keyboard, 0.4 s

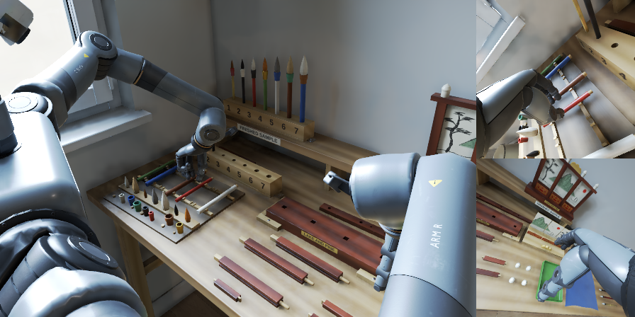R 239 449 438, 0 100 0, 87 0 50, 96, tips 17 -13 122, 29 106 123, 6 107 125, -18 107 121. L -165 642 1038, -3 100 -8, 76 -3 -65, 18, tips 17 -29 123, 25 -64 124, 6 -64 124, -13 -40 67. Base. Camera 711, -2 49 87, 100 5 0

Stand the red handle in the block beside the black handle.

L> d1 f21 w2
